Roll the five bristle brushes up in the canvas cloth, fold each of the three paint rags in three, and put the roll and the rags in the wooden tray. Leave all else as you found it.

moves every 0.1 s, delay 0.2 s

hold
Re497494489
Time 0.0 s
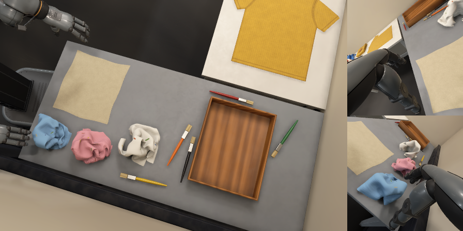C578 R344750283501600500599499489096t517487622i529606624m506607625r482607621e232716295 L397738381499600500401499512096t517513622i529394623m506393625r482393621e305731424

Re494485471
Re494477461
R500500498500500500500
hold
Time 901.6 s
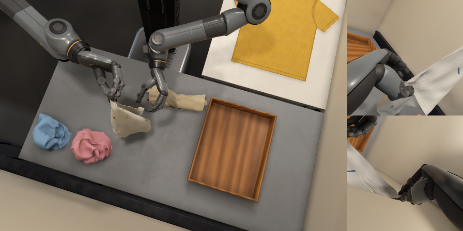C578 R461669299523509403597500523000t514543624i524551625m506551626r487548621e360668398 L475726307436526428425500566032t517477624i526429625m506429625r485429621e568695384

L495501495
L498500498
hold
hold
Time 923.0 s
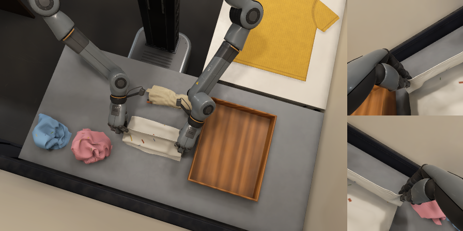C578 R452768292509594468473471408000t515543624i524551625m506551626r487548621e397685383 L507770276475594477527529592000t514459624i524451624m506448626r487452621e563699383

R503509510498500500500 L503509509498500500500
R502509509497500500500 L502509509497500501500
R502510509497500501500 L502510510497500501500
R503509509498500501500 L502509509497500501500
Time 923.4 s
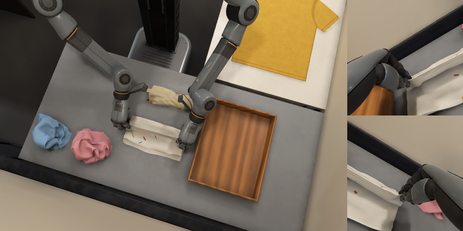C578 R454772296508593464473467409000t515543624i524551625m506551626r487548621e397688385 L508774280474593474527533591000t514459624i524451624m506448626r487452621e561704389

R503508508498500501500 L503508508
R502507506498500501500 L502507507499500500500
R501504504 L501504504498500500500
R500502502
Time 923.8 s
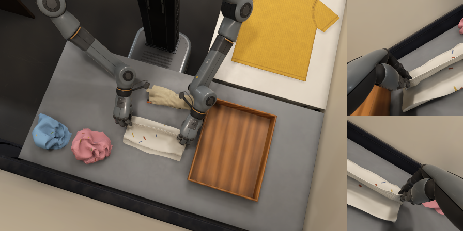C578 R454776300506592461474464411000t515543624i524551625m506551626r487548621e399692387 L509778284473592471526536590000t514459624i524451624m506448626r487452621e559709395

hold
L500500500
hold
hold
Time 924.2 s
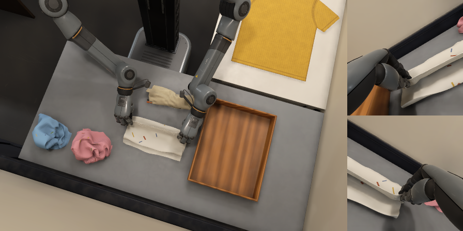C578 R455777301506591460474463411000t515543624i524551625m506551626r487548621e399693388 L510779285473591469526538589000t514459624i524451624m506448626r487452621e557710397

R500501501 L500501501
R500503502 L500502502
R501505504 L501504504
R501506505 L501506505
R501506505e503501501 L502507505
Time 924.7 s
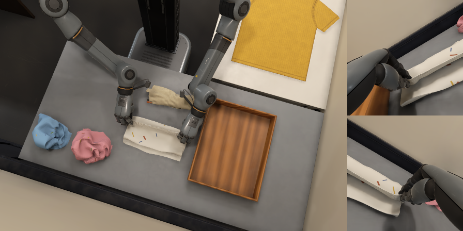C578 R455778302506591460474463411000t515543624i524551625m506551626r487548621e399693388 L510780285473591469526538589000t514459624i524451624m506448626r487452621e557711398

R502506505e504501501 L502507505
R502507505e504503502 L502507505
R502507506 L501507505
R501505504 L501505504
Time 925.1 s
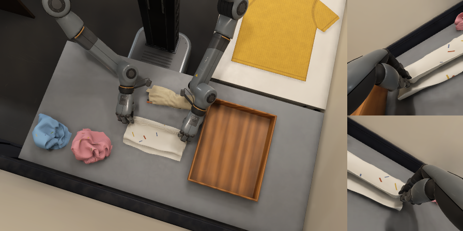C578 R455781303506591460474463411000t515543624i524551625m506551626r487548621e401694389 L510782287473591469526538589000t514459624i524451624m506448626r487452621e556712399

R500504503 L501503503
L500502501
L500501500
hold
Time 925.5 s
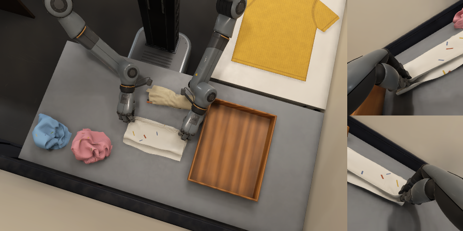C578 R456783305506591460474463411000t515543624i524551625m506551626r487548621e402695390 L511785289473591469526538589000t514459624i524451624m506448626r487452621e555713401

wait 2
Rt505525489i499486494m500492495r500502501 L500500501t506474489i499513494m500509495r500498500
R500500501t503507496i500501500m500503498r499510501 Lt504491496i500499499m500499498r499492500
R501500502t502486500i501513500m500512499r499517501 L501500502501500500500t503510499i501484500m500488498r498483500
R501500503501500500500t502480500i502518501m500517500r498521501 L501500503t503517499i502480500m500488498r498481500
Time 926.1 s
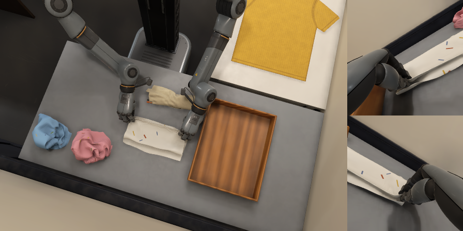C578 R456783305506591460474463411000t515543624i524551625m506551626r487549621e402696390 L511785289473591469526538589000t514459624i524451624m506447626r487451621e554713401

R501500503t502478500i502520500m500516499r499513500 L501500503501500500500t503520500i502480500m500484500
R500499502501500499500t501488500i501510499m500509500 L501500503t501512500i501490500m500491500r499492500
R500500503t500496500i500502499 L501500503501501500500t500504500i500497500r500497500
R501500503 L500500503i500501500
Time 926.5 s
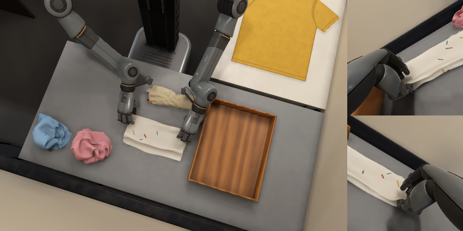C578 R456783307506592461474464411029t517524624i526570626m506569625r485569622e401696390 L511785290473592470526536589028t517475623i526430624m506432624r486432621e555712401

R502500503501500500500t500501500 L500499502501500500500
R501499503 L501500503
R500499503501500500500 L502499503501500499500
R500498503 L501498503501500499500
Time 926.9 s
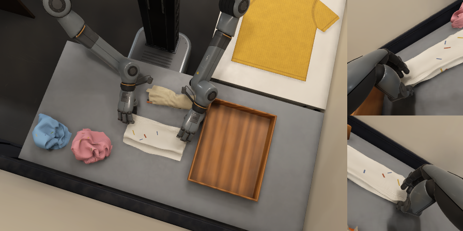C578 R457783308507592462473465410031t517523624i526570625m506571625r485570621e400695390 L511785292473592472527535590031t517477623i526430624m506430624r485430621e557711401

R500495503502500499500 L501495502502500500500
R499493503503500499500 L502493503503500500500
R499492504503500499500 L504491503503500499500
R499490505503500499500 L504490503503500499500
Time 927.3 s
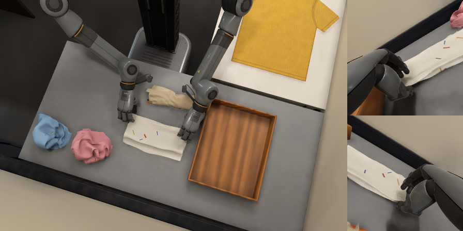C578 R457782309508593464473467409030t517523624i526570625m506571625r485570621e398695390 L512783293474593474527533591031t517477623i526430624m506429624r485430621e559710402

R499488504503500499500e489489495 L503488503503500499500
R499486503504500499500 L503486503504500499500
R499483503505500499500 L502484502505500498500
R499481502505500498500 L502480501505500498500
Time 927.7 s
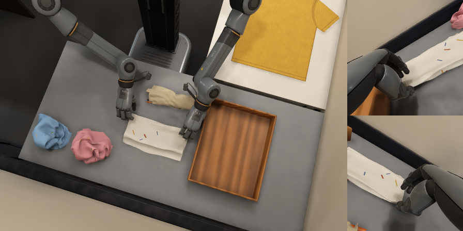C578 R456777311509595469473472408030t517523624i526570625m506571625r485570621e394691388 L514779294475594478527528592031t517477623i526430624m506429624r485430621e566705400

R499480502505500498500 L502479502505500499500e519473486
R499480502504500499500 L502480502505500499500e518472486
R499484502503500499500 L502485501504500499500e512478489
R499489501503500499500 L501489501e508485493
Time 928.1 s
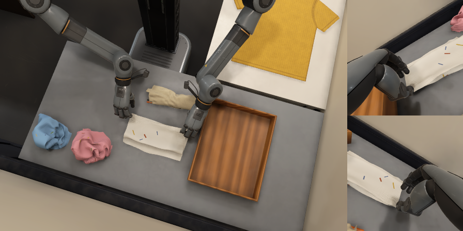C578 R456769313511596476472480406030t517523624i526570625m506571625r485570621e388686387 L515770295478596486528520594031t517477623i526430624m506429624r485430621e574695395

Le504492496
hold
R500500500
hold
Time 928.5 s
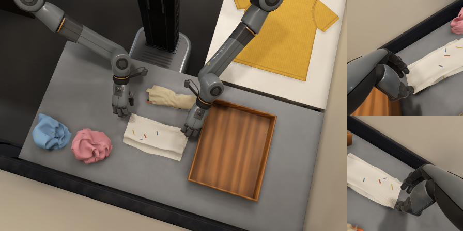C578 R456765313512597479472483405030t517523624i526570625m506571625r485570621e385682386 L515767296478597488528518594031t517477623i526430624m506429624r485430621e578688392

R499499500t500498500i500503500m500502500r500503500 L500499500501500500500t500504500i500496500m500496500r500496500
R495496499t500492500i501508500m500508500r499509500 L498496500502500501500t500507500i501493500m500493500r499492500
R488493497t500490500i501509500m500509500r499510500 L495491499503501503500
R479489495501500500500e485486500 L492486499504501505500
R473485493502500500500 L489483499506501507500
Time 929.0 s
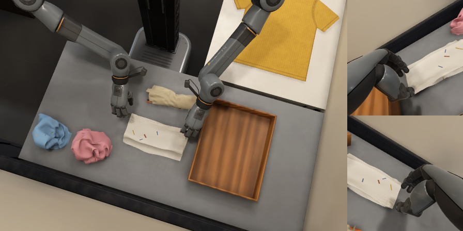C578 R454764313512597479472483406040t517519624i526575625m506575625r485575622e384682386 L515765296477597490528516595040t517481623i526425624m506425624r485424621e578686391

R470483492503500500500t500499500 L488481499507501508500
R470482492503500500500i500501500 L489480499507500509500
R469482492 L489480500507500509500
R469482492502500501500e482479505 L489479499507501509500
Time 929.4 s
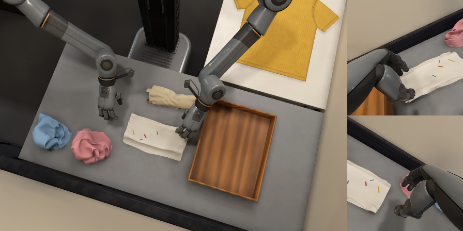C578 R442757310512598482472486405050t517513624i526579625m506580625r484580621e377675387 L509758295466594499528511595045t517484623i526423624m506423624r485422621e580678385

R470482493e484477504 L488479499507501508500
R470483492502501500500 L488480499506501508500
R470484492503501500500 L488481499506501509500
R470483491503500500500 L489482499507501509500
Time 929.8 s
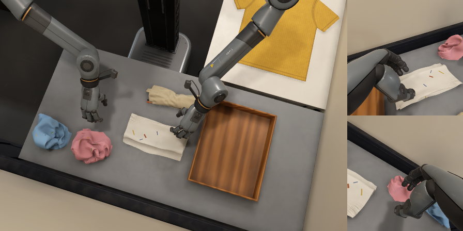C578 R429750306511598484472488405050t517513624i527580625m506580625r484580621e368666389 L504749295454588509527505596045t517484623i526423624m506423624r485422621e581666378

R475488491 L491485499506500508500
R479494490502500501500 L493489499504498508500
R481497489503500501500e500496498 L493492500503498509500e490479486
R479497485503500501500e503489495 L493491500503497511500e488483488
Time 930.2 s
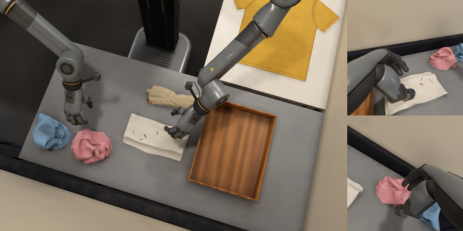C578 R417744302511599488472492404050t517513624i527580625m506580625r484580621e363660392 L499741295443581516528501596045t517484623i526423624m506423624r485422621e577652369

R478499482504500501500 L492490500504497513500e493493492
R477499481504501501500 L491492501504497514500e496500495
R478500482504501501500 L491493500503497513500
R482499486 L492494500503497510500
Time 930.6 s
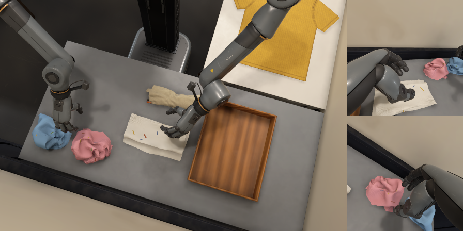C578 R408744295509599494472497404050t517513624i527580625m506580625r484580621e364655390 L495737295429568517523500597045t517484623i526423624m506423624r485422621e574645365

R488500492501500501500 L495496501502498507500
R494500497501500501500
hold
R500499500 L500500500
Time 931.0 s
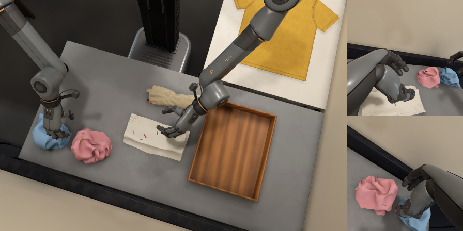C578 R401744290508600497472500404050t517513624i527580625m506580625r484580621e367654387 L492734295420557516520500598045t517484623i526423624m506423624r485422621e573647363

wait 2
R501501500
R505506499499497500500
R510513498498494500500
R517524498497491500500
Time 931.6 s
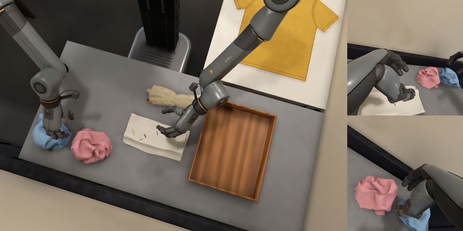C578 R401744290508600498471500404050t517513624i527580625m506580625r484580621e367654387 L492734295420557516520500598045t517484623i526423624m506423624r485422621e573647363

R523531497497489501500
R524535497496488501500
R522535496496488500500
R515535497497492500500
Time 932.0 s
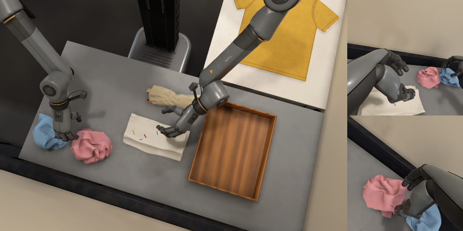C578 R408753289508600495484496401050t517513624i527580625m506580625r484580621e371662386 L492734295420557516520500598045t517484623i526423624m506423624r485422621e573647363

R508534498498495500500e519529499
R503534499e520527500
R501533499e522528502
R500529500
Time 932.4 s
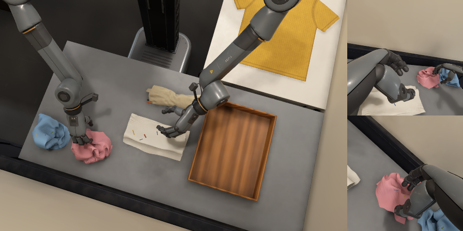C578 R415768287509599492497492400050t517513624i527580625m506580625r484580621e379675385 L492734295420557516520500598045t517484623i526423624m506423624r485422621e573647364

R499523500
R499517499
R500513500
R500509500
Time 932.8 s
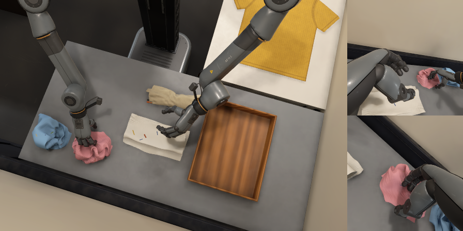C578 R415781287509599492498492400050t517513624i527580625m506580625r484580621e389686387 L492734295420557516520500598045t517484623i526423624m506423624r485422621e573647364

R500506500
hold
hold
hold
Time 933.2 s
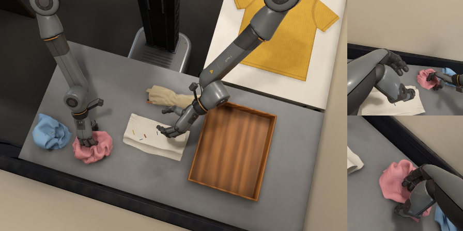C578 R415785287509599492497492400050t517513624i527580625m506580625r484580621e394690387 L492734295420557516520500598045t517484623i526423624m506423624r485422621e573647364

hold
R500500500t500505500i500495500m500494500r500495500
hold
Rt500505500i500495500m500494500r500494500
Rt500504500i499495500m500494500r501494499
Rt500504500i499494500m500494500r501494499
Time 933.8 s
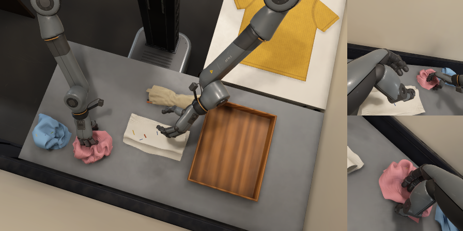C578 R415786287509599492497492400043t517517624i526576625m506576625r485577621e394690387 L492734295420557516520500598045t517484623i526423624m506423624r485422621e573647364

Rt500504500i499495500m500494500r500494500
R500500500t500504500i499494500m500494500r500495500
Rt500505500i499494500m500494500r500495500
Rt500505500i499494500m500494500r500495500
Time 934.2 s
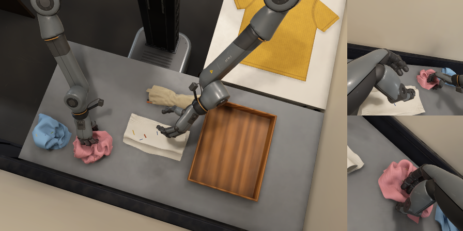C578 R415786287509599492497492400032t517521624i526570625m506569625r485570621e394690387 L492734295420557516520500598045t517484623i526423624m506423624r485422621e573647364

Rt500505500i499494500m500494500r500495500
Rt500505500i499494500m500494500r500495500
Rt500505500i499494500m500494500r500495500
Rt500506499i499493499m500493499r500495500
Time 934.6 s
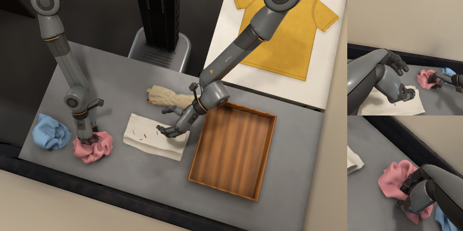C578 R415786287509599492497492400019t517527624i525563625m506561625r486563621e394690387 L492734295420557516520500598045t517484623i526423624m506423624r485422621e573647364

Rt500506499i499493499m500493499r500495500
Rt500505500i499494500m500494500r500495500
Rt500504500i500495500m500495500r500495500
Rt500504500i499494499m500495499r500495500
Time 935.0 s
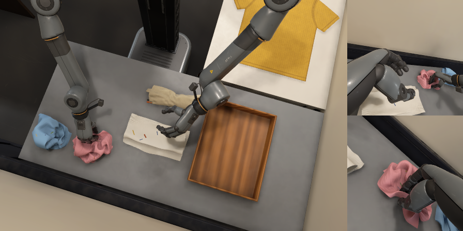C578 R415786287509599492497492400005t517533623i524555625m506554625r487557621e394690387 L492734295420557516520500598045t517484623i526423624m506423624r485422621e573647364

Rt500506500m500496499r500495500
Rr500495500
Rt501512497i499493498m500495498
Rt502522492i499486495m500492496
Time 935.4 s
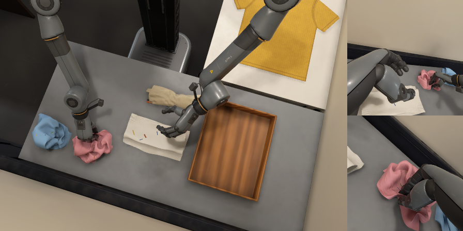C578 R415786287509599492497492400000t517534624i524552625m506550625r487551621e394690387 L492734295420557516520500598045t517484623i526423624m506423624r485422621e573647364

Rt503530487i498481492m500489495
Rm500489494
R500501500
hold
hold
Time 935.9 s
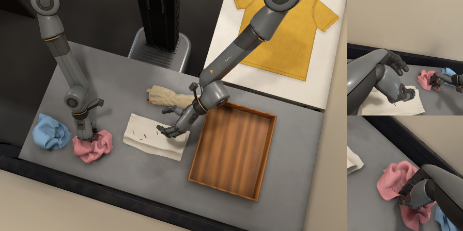C578 R415785286509599492497492400000t517535625i524551625m506550626r487548621e394690387 L492734295420557516520500598045t517484623i526423624m506423624r485422621e573647364

R499497500
R499491500
R500482500
R500476500
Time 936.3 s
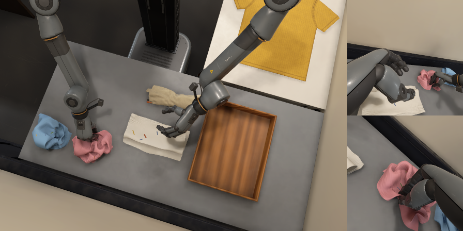C578 R415785287509599492497492400000t517535625i524551625m506550626r487548621e394690387 L492734295420557516520500598045t517484623i526423624m506423624r485422621e573647364

R500472500
R500470500
R500465500e479468494
R501459499
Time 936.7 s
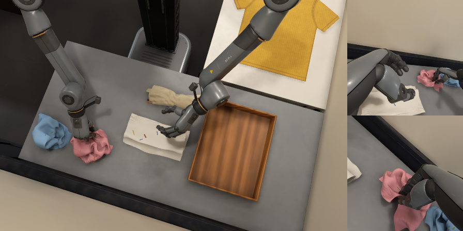C578 R415774287509599491497492400000t517535625i524551625m506550626r487548621e384682386 L492734295420557516520500598045t517484623i526423624m506423624r485422621e573647364

R501455499
R501453500
R500452500e487460498
R501451499e490460499
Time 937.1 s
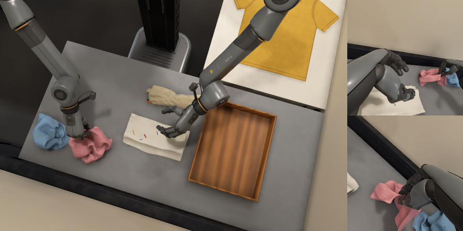C578 R415756286509599491497492400000t517535625i524551625m506550626r487548621e375668384 L492734295420557516520500598045t517484623i526423624m506423624r485422621e573647364

R501451498e493460500
R501451499e494461502
R501451499e496463503
R501451499e498463504
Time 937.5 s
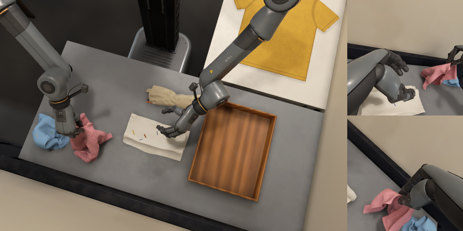C578 R416734286508599491497492400000t517535625i524551625m506550626r487548621e370651384 L492734295420557516520500598045t517484623i526423624m506423624r485422621e573647364

R502453501e499466505
R505453503e500467506
R509458507501500500500e501470507
R513460510502500500500e502472507
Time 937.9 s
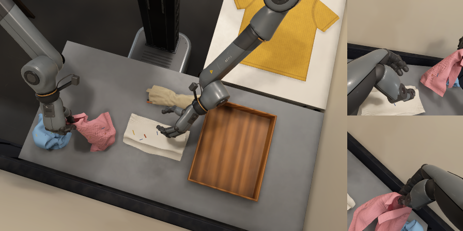C578 R416716286508599492497492400000t517535625i524551625m506550626r487548621e368635386 L492734295420557516520500598045t517484623i526423624m506423624r485422621e573647364

R516462512502500500500e502474508
R518462514502500500500e503475508
R517463514502500500500e503477508
R517463514502500499500e504478508
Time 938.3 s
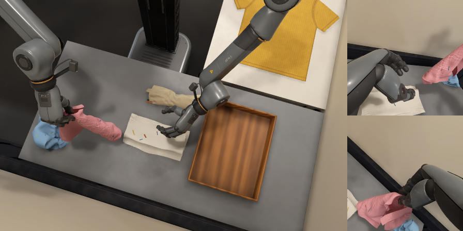C578 R422696291508599494497494400000t517535625i524551625m506550626r487548621e369622390 L492734295420557516520500598045t517484623i526423624m506423624r485422621e573647364

R517462514503500499500
R517462514
R517463514502500500500
R516465513502500500500
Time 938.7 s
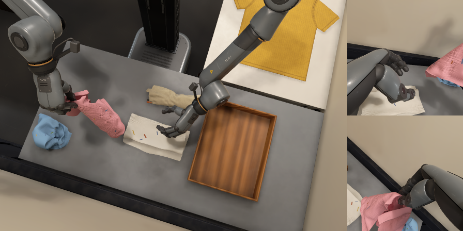C578 R429679297509600497497497400000t517535625i524551625m506550626r487548621e370613394 L492734295420557516520500598045t517484623i526423624m506423624r485422621e573647364

R512473510502500500500e506486505
R508482507e506489503
R504491503
hold
